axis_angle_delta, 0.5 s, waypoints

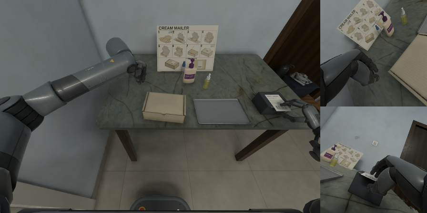R 534 -621 826, 74 33 -58, 62 0 79, 30, tips 16 24 123, 26 70 125, 6 70 125, -15 71 121. L 671 102 900, -5 3 -100, -91 42 6, 5, tips 17 -32 124, 24 -54 125, 6 -53 125, -13 -53 121. Base. Head 0 50. Camera 127 0 1331, 64 0 -77, 0 -100 0

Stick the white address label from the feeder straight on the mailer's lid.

right position: 0.0 -0.3 0.0; gripper: 1.4; thumb: 0.0 0.9 0.1; index: -0.1 -1.0 0.0; middle: 0.0 -0.9 0.0; ring: 0.1 -1.0 0.0
left position: 0.0 0.0 0.0; gripper: 0.0; thumb: 0.0 -0.9 0.0; index: -0.1 0.3 0.0; middle: 0.0 0.2 0.0; ring: 0.1 0.1 0.0
base: 0.0 0.0 0.0
head: 0.0 -0.1
